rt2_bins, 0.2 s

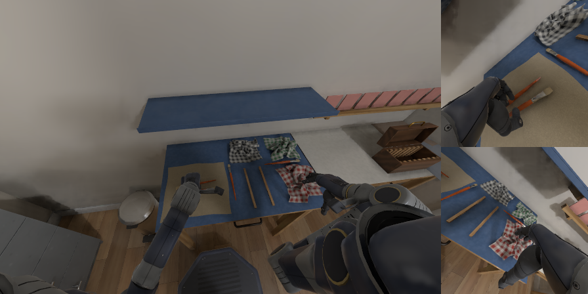R 277 -385 921, 0 0 -100, 100 0 0, 96, tips 15 -12 123, 21 106 124, 4 106 125, -13 107 122, -28 104 102. L 415 45 826, 7 0 -100, -100 1 -7, 9, tips 17 -30 106, 18 -64 108, 7 -43 74, -10 -40 66, -22 -39 60. Base. Head -9 49. Camera 109 -12 1442, 65 -10 -75, -15 -99 0

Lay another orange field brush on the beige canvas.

0 128 128 128 128 128 128 0 128 128 128 128 128 128 128 128 128 128 128 128 128 128 128 128 128 130 128 128 128 230 128 128 128 128 128 128 128 128 128 128 128 128 128 128 128 128 128 128 128 128
